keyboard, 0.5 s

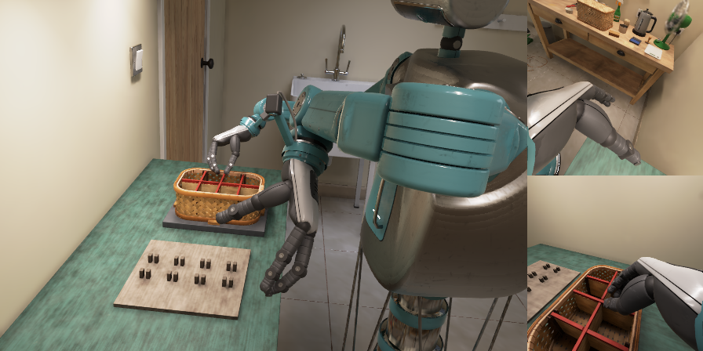R -82 494 1195, -5 79 -61, -100 -2 7, 11, tips 15 34 125, 21 60 126, 4 60 125. L -1 325 520, -75 62 -24, -56 -38 74, 96, tips 15 12 123, 21 -106 124, 4 -106 125. Base. Camera 623, 3 39 92, 100 -7 0

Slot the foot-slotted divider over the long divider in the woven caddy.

R> d3 r66 w32 z41 thumb 0 -15 0 index 0 14 0 middle 0 14 0
